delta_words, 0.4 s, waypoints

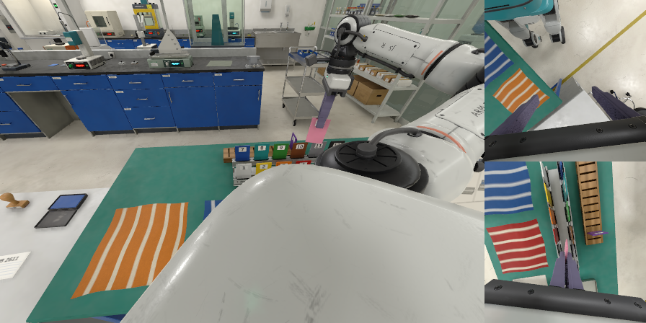R 272 299 532, 0 100 0, 23 0 97, 3. L -377 212 -79, 0 100 0, -47 0 -88, 128. Base. Head -62 42. Camera 550, 0 67 74, 100 0 0

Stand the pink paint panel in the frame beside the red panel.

R right 40 down 10 near 30 ccw 15 close 3 L away 1 B500500500 E500500
